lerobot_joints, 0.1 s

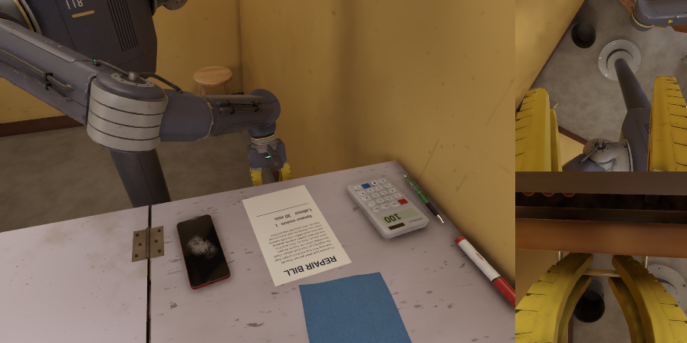R joints 86 -2 -115 92 -143 93 -64, 561 79 55, 35 -15 -93, -64 -76 -11, 21. L joints -16 138 50 118 -72 106 -150, 369 247 570, 0 0 -100, 15 -99 0, 110. Camera 883 -385 670, -47 57 -68, 78 63 -1
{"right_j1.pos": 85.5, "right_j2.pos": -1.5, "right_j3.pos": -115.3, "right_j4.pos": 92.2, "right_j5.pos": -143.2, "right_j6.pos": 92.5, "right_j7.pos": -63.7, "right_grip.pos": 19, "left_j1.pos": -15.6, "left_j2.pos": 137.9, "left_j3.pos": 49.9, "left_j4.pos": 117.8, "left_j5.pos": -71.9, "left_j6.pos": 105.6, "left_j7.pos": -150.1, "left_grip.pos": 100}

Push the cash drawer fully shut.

{"right_j1.pos": 85.6, "right_j2.pos": -0.9, "right_j3.pos": -115.2, "right_j4.pos": 91.6, "right_j5.pos": -143.2, "right_j6.pos": 92.3, "right_j7.pos": -63.2, "right_grip.pos": 18, "left_j1.pos": -15.6, "left_j2.pos": 137.9, "left_j3.pos": 49.9, "left_j4.pos": 117.8, "left_j5.pos": -71.9, "left_j6.pos": 105.6, "left_j7.pos": -150.1, "left_grip.pos": 100}
